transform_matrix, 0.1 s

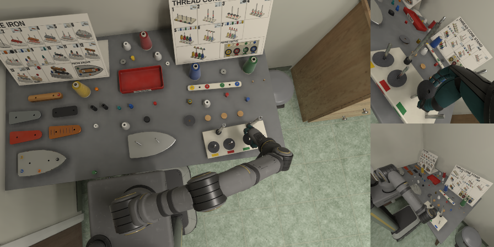R 250 -462 101, 0 0 -100, 98 22 0, 45, tips 14 9 105, 17 67 105, 3 67 105. Base. Camera 152 -180 1095, 19 -3 -98, -15 -99 0
matrix: -0.217 0.976 -0.004 0.250 0.976 0.217 -0.001 -0.462 0.000 -0.004 -1.000 0.101; gripper: 0.045; thumb: 0.014 0.009 0.105; index: 0.017 0.067 0.105; middle: 0.003 0.067 0.105
base: 0.000 0.000 0.000

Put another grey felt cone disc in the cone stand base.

matrix: -0.217 0.976 -0.004 0.250 0.976 0.217 -0.001 -0.461 0.000 -0.004 -1.000 0.099; gripper: 0.031; thumb: 0.015 0.027 0.103; index: 0.017 0.056 0.104; middle: 0.003 0.060 0.104
